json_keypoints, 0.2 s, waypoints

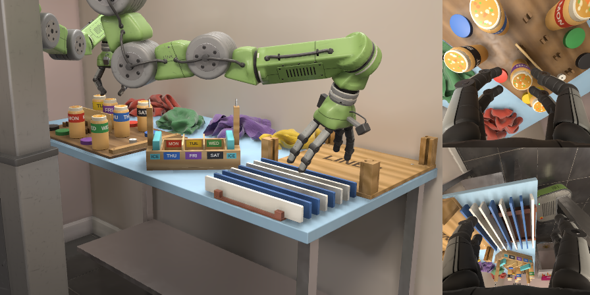R 290 -607 157, 11 33 -94, -95 31 0, 126, tips 18 -74 147, 18 74 147, -18 74 147, -18 -74 147. L 636 396 153, 0 0 -100, -55 84 0, 48, tips 19 32 147, 18 -32 147, -18 -32 146, -18 32 146. Base. Camera -864 -1131 532, 79 55 -27, 57 -82 0
{"right": {"points": [276.7, -646.6, 269.1, 359.1, -629.5, 156.5, 220.2, -584.1, 156.7], "thumb": [18.4, -73.9, 146.7], "index": [18.4, 73.7, 146.7], "middle": [-18.4, 73.7, 146.7], "ring": [-18.4, -73.7, 146.7]}, "left": {"points": [635.8, 397.0, 272.9, 617.1, 424.8, 152.7, 654.4, 368.1, 153.0], "thumb": [18.8, 31.8, 146.6], "index": [18.4, -32.1, 146.7], "middle": [-18.4, -31.8, 146.4], "ring": [-18.4, 31.9, 146.3]}, "base": [0.0, 0.0, 0.000]}

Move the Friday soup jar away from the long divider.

{"right": {"points": [276.6, -647.3, 268.4, 358.9, -630.1, 155.8, 220.0, -584.7, 156.0], "index": [18.4, 73.6, 146.7], "middle": [-18.4, 73.6, 146.7], "ring": [-18.4, -73.6, 146.7]}, "left": {"points": [641.1, 417.7, 270.8, 624.0, 446.2, 150.7, 661.1, 390.1, 151.0], "thumb": [18.8, 31.8, 146.5], "index": [18.4, -32.2, 146.6], "middle": [-18.4, -31.9, 146.3], "ring": [-18.4, 32.0, 146.3]}, "base": [0.1, 0.0, 0.000]}
